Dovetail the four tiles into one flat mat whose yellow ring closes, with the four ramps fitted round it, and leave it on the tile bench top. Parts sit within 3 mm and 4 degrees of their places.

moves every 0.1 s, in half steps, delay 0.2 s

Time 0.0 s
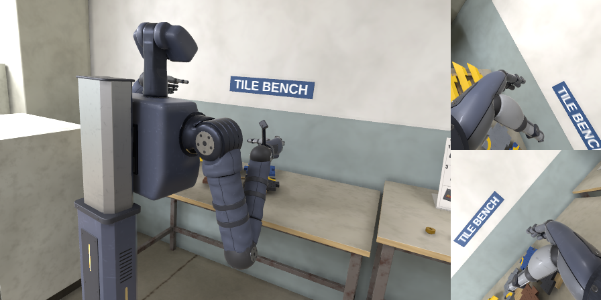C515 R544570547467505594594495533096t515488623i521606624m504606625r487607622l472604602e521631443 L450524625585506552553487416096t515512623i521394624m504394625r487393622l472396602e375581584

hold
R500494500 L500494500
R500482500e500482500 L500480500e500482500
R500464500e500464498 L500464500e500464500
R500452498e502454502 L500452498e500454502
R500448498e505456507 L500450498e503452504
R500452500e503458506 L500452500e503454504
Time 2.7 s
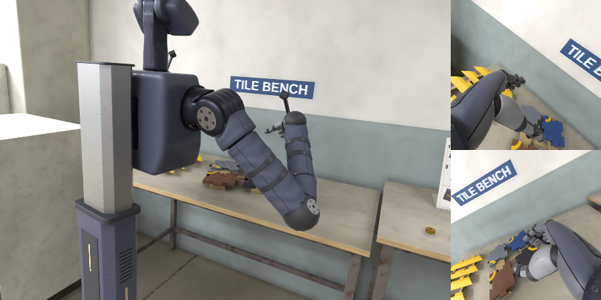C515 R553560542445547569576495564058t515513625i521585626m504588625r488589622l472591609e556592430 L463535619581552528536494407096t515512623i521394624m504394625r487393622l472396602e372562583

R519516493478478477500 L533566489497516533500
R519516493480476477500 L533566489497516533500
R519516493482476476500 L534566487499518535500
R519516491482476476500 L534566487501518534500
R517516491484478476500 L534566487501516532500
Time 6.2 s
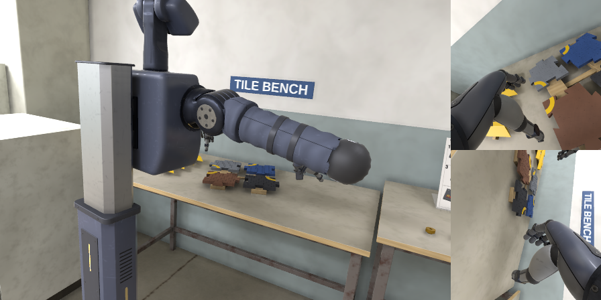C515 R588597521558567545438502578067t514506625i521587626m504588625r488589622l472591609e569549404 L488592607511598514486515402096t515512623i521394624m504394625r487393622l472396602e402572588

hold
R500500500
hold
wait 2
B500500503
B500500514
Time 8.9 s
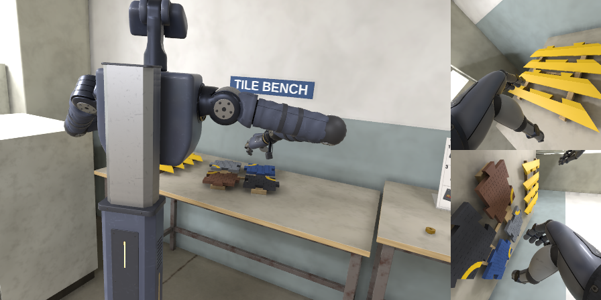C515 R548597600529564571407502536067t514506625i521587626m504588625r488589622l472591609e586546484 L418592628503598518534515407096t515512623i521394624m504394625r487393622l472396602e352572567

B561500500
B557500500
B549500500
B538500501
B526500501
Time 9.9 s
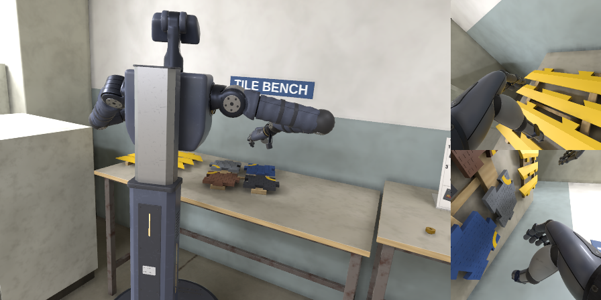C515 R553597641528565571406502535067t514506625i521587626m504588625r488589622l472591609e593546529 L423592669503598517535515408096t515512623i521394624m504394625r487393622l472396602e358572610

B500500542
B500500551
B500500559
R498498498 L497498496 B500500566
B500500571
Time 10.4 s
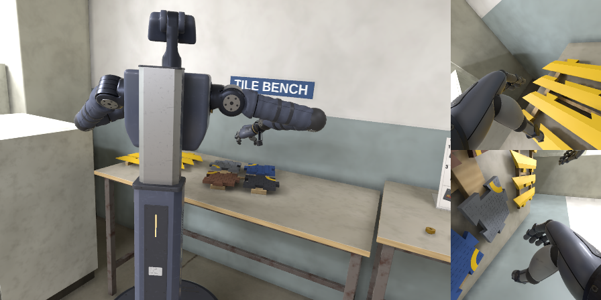C515 R535598655517565574402502521067t514506625i521587626m504588625r488589622l472591609e591547547 L402592663500598518548515414096t515512623i521394624m504394625r487393622l472396602e347572597

B500500575
R498498500 B500500579
L500500498 B500500581
B500500582
B500500581
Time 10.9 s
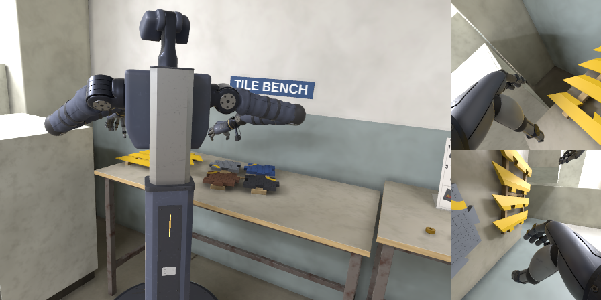C515 R496597673496565576400502493067t514506625i521587626m504588625r488589622l472591609e580548583 L366592643495598517570515430096t515512623i521394624m504394625r487393622l472396602e332572566

B500500579
B500500575
B500500570
B500500565
R502500500 B500500558
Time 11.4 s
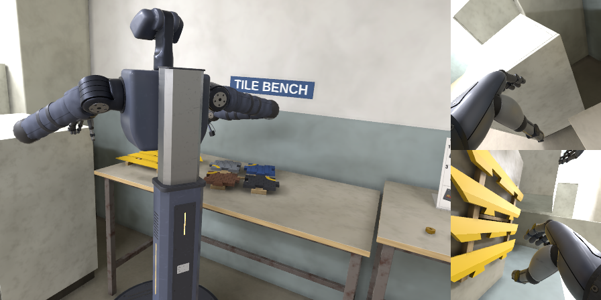C515 R451597678474565572406502465067t514506625i521587626m504588625r488589622l472591609e558548617 L336592613491598515587515454096t515512623i521394624m504394625r487393622l472396602e325572528

B500500550
L500500502 B500500541
R502500500 B500500532
L502498502 B500500522
R502500502 L502498502 B500500512
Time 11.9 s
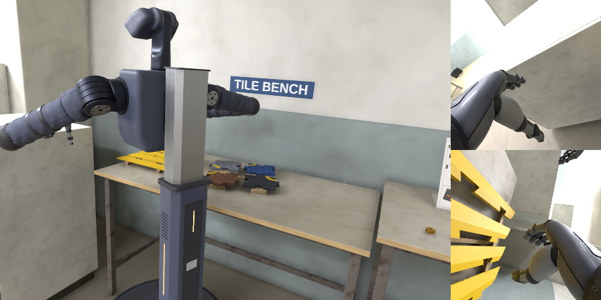C515 R422597675461565566415502448067t514506625i521587626m504588625r488589622l472591609e537547637 L321592589488598513595515471096t515512623i521394624m504394625r487393622l472396602e327572502

R504500501
L500500502
hold
L500500500
hold
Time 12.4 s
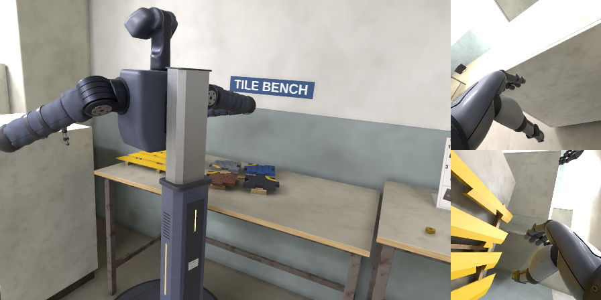C515 R418597674459565564417502445067t514506625i521587626m504588625r488589622l472591609e532546640 L319592585488598513595515474096t515512623i521394624m504394625r487393622l472396602e329572497

hold
R503504504495498495500
R505510509490494489500
R508514513483492484500
R508518515479490479500
R509520517478486477500
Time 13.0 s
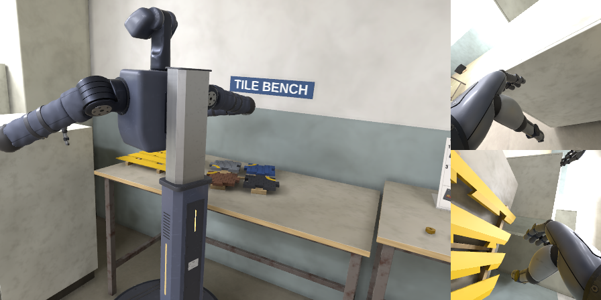C515 R419599675461570560418504443067t514506625i521587626m504588625r488589622l472591609e531547641 L319592585488598513595515474096t515512623i521394624m504394625r487393622l472396602e329572497

R509522517478486475500
R509522517478486473500
R509522517477486471500
R509522517479486471500
R509524517481488471500
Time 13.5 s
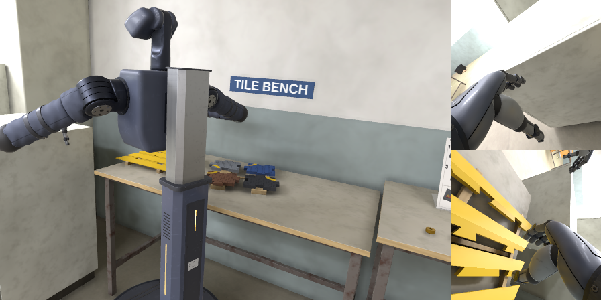C515 R422605679472588539427508432067t514506625i521587626m504588625r488589622l472591609e522558644 L319592585488598513595515474096t515512623i521394624m504394625r487393622l472396602e329572497

R509524517481488471500
R509522517483486468500
R507522517485486468500
R507524517485488470500
R506524515487488470500
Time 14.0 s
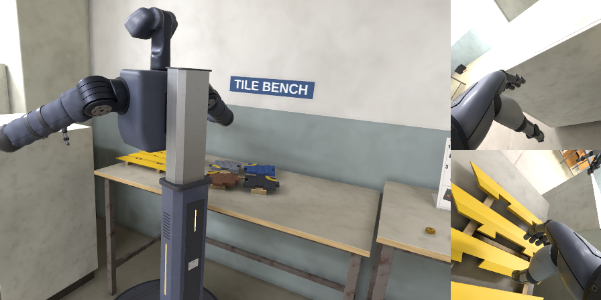C515 R425612683494598520440513421067t514506625i521587626m504588625r488589622l472591609e505565650 L319592585487598513595515474096t515512623i521394624m504394625r487393622l472396602e329572497

R506520513490488473500
R505514509493492479500
R503510506494494485500
hold
R500502500
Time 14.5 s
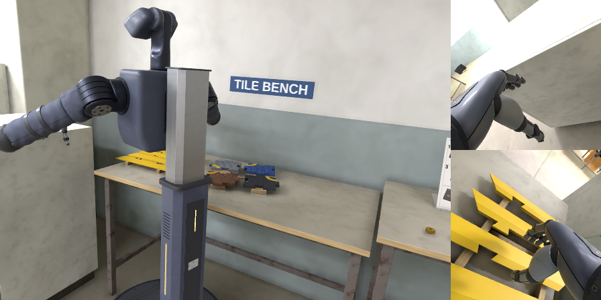C515 R427617686515598510451516414067t514506625i521587626m504588625r488589622l472591609e488565653 L319592585488598513595515474096t515512623i521394624m504394625r487393622l472396602e329572497

hold
hold
R498516502
R497534507
R495546507
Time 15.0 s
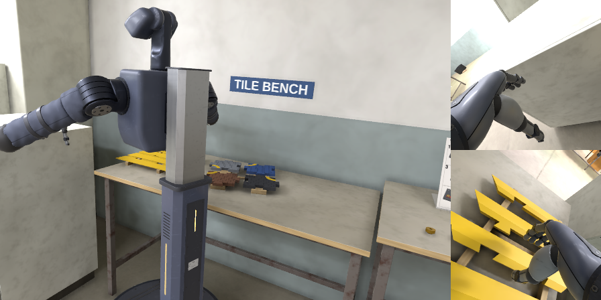C515 R427618686517598509452516414067t514506625i521587626m504588625r488589622l472591609e486565653 L319592585488598513595515474096t515512623i521394624m504394625r487393622l472396602e329572497

R493546505502500500500
R496540503
R498530500
R500522502
R500516500
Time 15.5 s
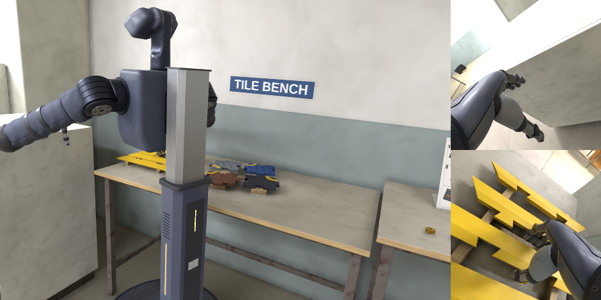C515 R426629687517598510452517414067t514506625i521587626m504588625r488589622l472591609e481569652 L319592585488598513595515474096t515512623i521394624m504394625r487393622l472396602e329572497

R500510500
hold
Rm500501500
hold
Rt501503500i500497500m500496500r500496500l500496500
Rt501504500m500495500r500495500l500495500
Ri500496500m500495500r500495500l500495500
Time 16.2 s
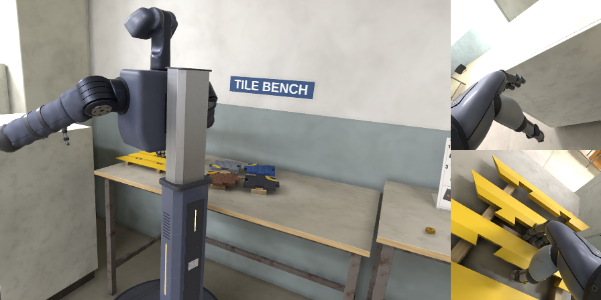C515 R426632688517598510452517414067t514506625i521587626m504587625r488589622l472591609e480570652 L319592585488598513595515474096t515512623i521394624m504394625r487393622l472396602e329572497

Rt500504500i500496500m500495500r500495500l500495500
Rt500504500i500496500m500495500r500495500l500494500
Rt500504500i500496500m500499500r500495500l500495500
Rt500504500i500495500r500495500l500495500
Rt500499500i500495500m500501500r500500499l500494500
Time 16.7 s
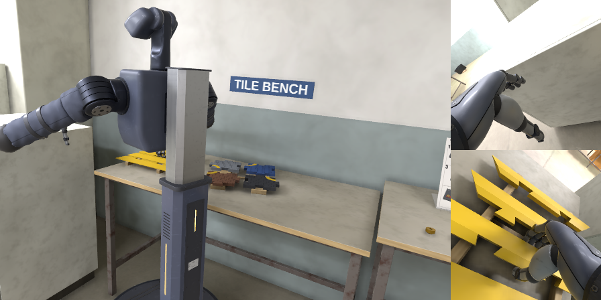C515 R426632688517598510452517414055t515511625i521582626m504581626r488581622l473581609e480570652 L319592585488598513595515474096t515512623i521394624m504394625r487393622l472396602e329572497

Rt500504500i500498500m500498500r500499500l500498500
Rt500514498i500495499m500495499r500498500
Rt501522497i500491499m500493499l500502500
Rt501522496i500490498r500497500
Rt502523496i500487498m500491498l500498500
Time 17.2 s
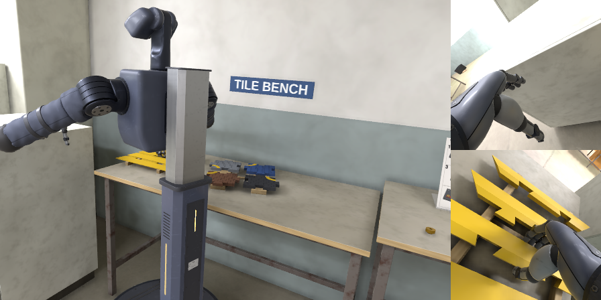C515 R426632688517598510452517414052t515513624i521579626m504580625r487580622l472576609e480570652 L319592585488598513595515474096t515512623i521394624m504394625r487393622l472396602e329572497

Rr500496499
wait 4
R500498498
hold
hold
R500498500
hold
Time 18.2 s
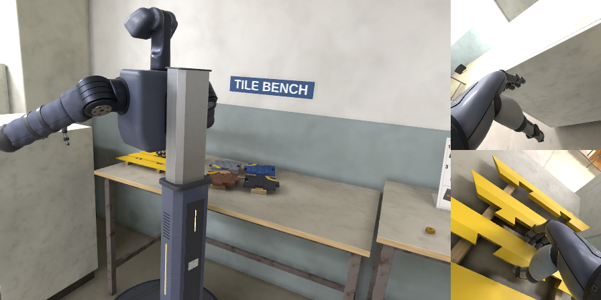C515 R426632688517598510452517414050t516514624i521579625m504579625r487579621l472575609e480570652 L319592585488598513595515474096t515512623i521394624m504394625r487393622l472396602e329572497

hold
R500496500
R500494498t500523496
R500492498
R502490500
R502486500
R500482500
R500476498
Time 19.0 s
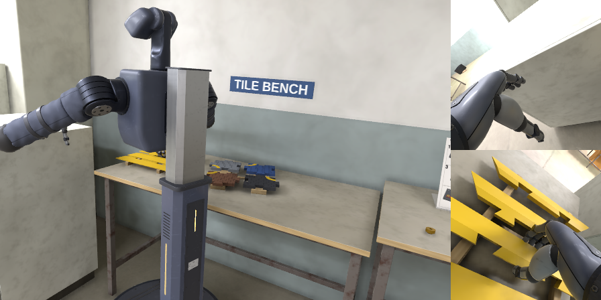C515 R426631687517598510452517414050t516514624i521579625m504579625r487579621l472575609e481570652 L319592585488598513595515474096t515512623i521394624m504394625r487393622l472396602e329572497

R500466500
R500454500
R499444496500502500500t499523496e516478510
R503440483500510500500e531480507
R506444471500520500500e547488501
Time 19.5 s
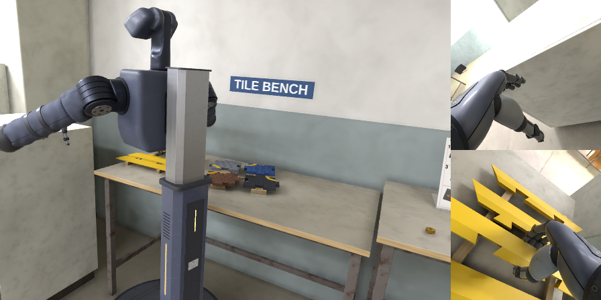C515 R426624688517598510452517414050t516514624i521579625m504579625r487579621l472574609e483567653 L319592585488598513595515474096t515512623i521394624m504394625r487393622l472396602e329572497

R507462456500528500500e558496495
R510482448500534500500
R510492444498538500500
R510496444498538500500
R510498444500536500500
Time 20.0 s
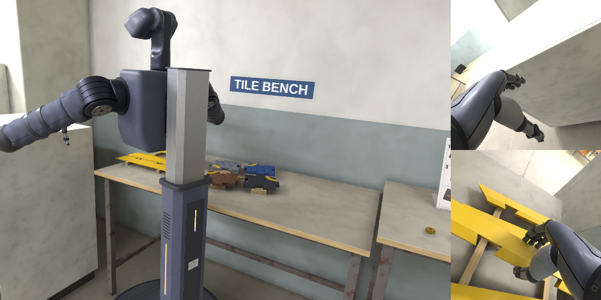C515 R428613679519598507436518425050t515514624i521579625m504579625r487579621l472574609e496565652 L319592585488598513595515474096t515512623i521394624m504394625r487393622l472396602e329572497

R512500444500536500500
R512502444498536502500
R510502446498536502500
R507502452500532500500
R506504461500526500500
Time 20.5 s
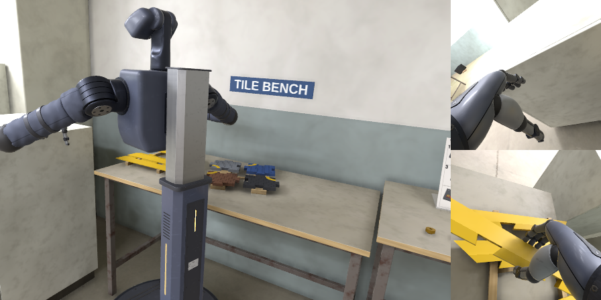C515 R430613663520598500415517451050t515514624i521579625m504579625r487579621l472574609e512562648 L319592585488598513595515474096t515512623i521394624m504394625r487393622l472396602e329572497

R506504471498518500500
R505502481498512500500
R503500491500506500500
hold
R500498498500500500500
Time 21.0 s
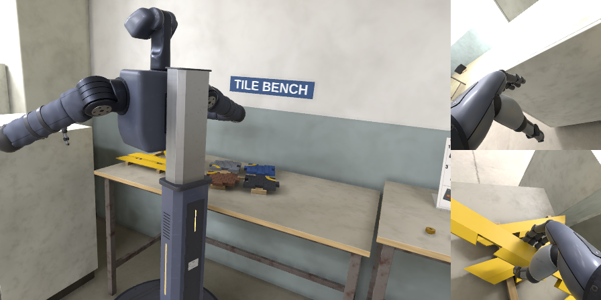C515 R432614654519598495406517470050t515514624i521579625m504579625r487579621l472574609e520558645 L319592585488598513595515474096t515512623i521394624m504394625r487393622l472396602e329572497

hold
hold
R500498500 B500500495
B500500484
B500500471
